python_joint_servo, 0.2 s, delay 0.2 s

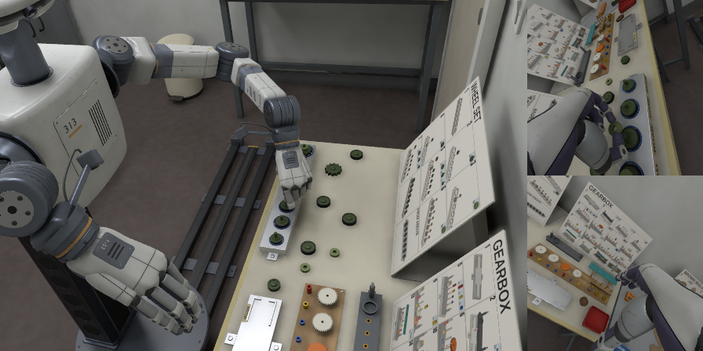R joints 4 112 17 119 98 -65 37, 460 -362 336, 0 0 -100, 100 0 0, 96, tips 15 -12 123, 21 106 124, 4 106 125, -13 107 122, -28 104 102. L joints 58 48 -67 105 78 -58 -15, 521 123 53, 0 0 -100, -42 91 0, 7, tips 18 -30 107, 18 -62 108, 6 -43 64, -10 -41 58, -22 -41 52. Torso joints 655. Base. Camera 747 -654 872, -26 70 -67, 96 26 -9
right.servo_j([0.062, 1.956, 0.291, 2.083, 1.708, -1.135, 0.649])
right.gripper.move(0.096)
right.move_thumb(0.015, -0.012, 0.123)
right.move_index(0.021, 0.106, 0.124)
right.move_middle(0.004, 0.106, 0.125)
right.move_ring(-0.013, 0.107, 0.122)
right.move_little(-0.028, 0.104, 0.102)
left.servo_j([1.009, 0.833, -1.162, 1.833, 1.367, -1.013, -0.270])
left.gripper.move(0.007)
left.move_thumb(0.018, -0.030, 0.107)
left.move_index(0.018, -0.062, 0.108)
left.move_middle(0.006, -0.043, 0.064)
left.move_ring(-0.010, -0.041, 0.058)
left.move_little(-0.022, -0.041, 0.052)
torso.move(0.655)
base.move(0.000, 0.000, 0.000)

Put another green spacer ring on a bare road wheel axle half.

right.servo_j([0.061, 1.957, 0.291, 2.083, 1.708, -1.135, 0.649])
left.servo_j([0.982, 0.878, -1.158, 1.896, 1.298, -0.986, -0.151])
left.gripper.move(0.000)
left.move_thumb(0.019, -0.036, 0.104)
left.move_index(0.019, -0.055, 0.105)
left.move_middle(0.006, -0.044, 0.063)
left.move_ring(-0.010, -0.042, 0.056)
left.move_little(-0.021, -0.042, 0.051)
